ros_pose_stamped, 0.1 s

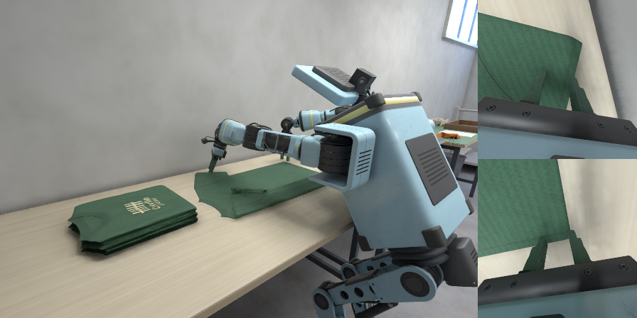R 661 -212 32, 0 -1 -100, 100 0 0, 37. L 748 258 36, 18 29 -94, 85 -53 0, 40. Base. Camera -356 982 484, 74 -61 -29, -63 -78 2
right_pose: {position: {x: 0.6615, y: -0.2115, z: 0.0325}, orientation: {x: 0.709, y: 0.706, z: 0.000, w: 0.004}}
right_gripper: {position: 0.0372}
left_pose: {position: {x: 0.7483, y: 0.2576, z: 0.0356}, orientation: {x: -0.861, y: -0.478, z: -0.153, w: 0.084}}
left_gripper: {position: 0.0402}
base: {forward: 0.0000, left: 0.0000, turn_left: 0.000}

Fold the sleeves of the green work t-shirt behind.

right_pose: {position: {x: 0.6614, y: -0.2101, z: 0.0225}, orientation: {x: 0.709, y: 0.706, z: 0.000, w: 0.003}}
left_pose: {position: {x: 0.7490, y: 0.2584, z: 0.0266}, orientation: {x: -0.861, y: -0.478, z: -0.154, w: 0.083}}
